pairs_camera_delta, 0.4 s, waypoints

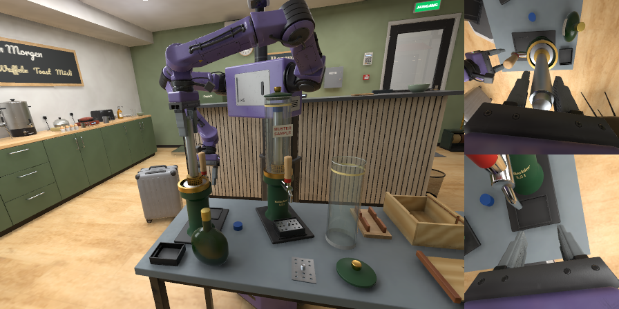R -111 121 919, -4 99 -16, -97 0 24, 56. L -141 -76 676, 6 95 29, -43 29 -86, 42. Base. Camera 498, -7 -95 -29

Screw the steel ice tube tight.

R: position x=+0 y=+1 z=+0 | L: position x=+0 y=+0 z=+0 rotation rx=-0.2 ry=-2.6 rz=-0.8 grip=-42 | base forward=+0 left=+0 turn_left=+0.0
